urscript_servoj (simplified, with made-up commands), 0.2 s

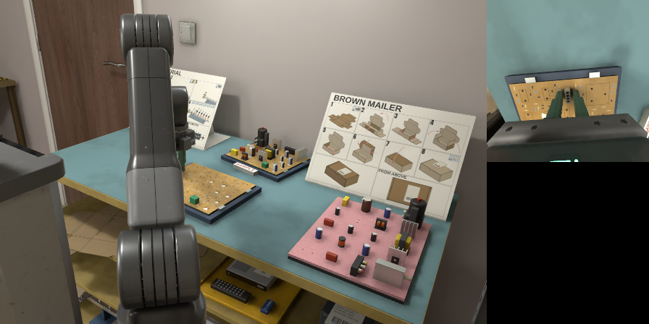R joints -45 53 62 0 65 -41, 543 396 44, 0 0 -100, 100 -6 0, 20. Torso joints 391. Base. Camera -286 -362 568, 77 49 -41, 54 -84 3
servoj([-0.7899, 0.9333, 1.0785, 0.0020, 1.1284, -0.7185])
rq_move(209)
set_torso([0.391])
set_base([0.000, 0.000, 0.0000])

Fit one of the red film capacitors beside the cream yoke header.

servoj([-0.7746, 0.9023, 1.0994, 0.0026, 1.1396, -0.7336])
